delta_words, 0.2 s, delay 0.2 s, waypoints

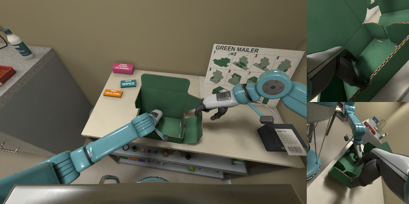R 201 439 248, -5 100 1, -98 -5 21, 28, tips 15 16 125, 15 76 125, 6 44 74. L 17 606 291, 1 100 1, -34 1 -94, 46, tips 16 -3 124, 15 -84 126, 6 -44 74. Base. Head 0 54. Camera 623, 0 81 58, 100 0 0

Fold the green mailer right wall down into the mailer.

R right 50 down 10 near 10 tipaway 2 tipleft 8 close 5t500502500i500499500m500500500 L left 4 down 11 near 4 tipleft 1 close 2t500498500i500501500m500500500 B500500500
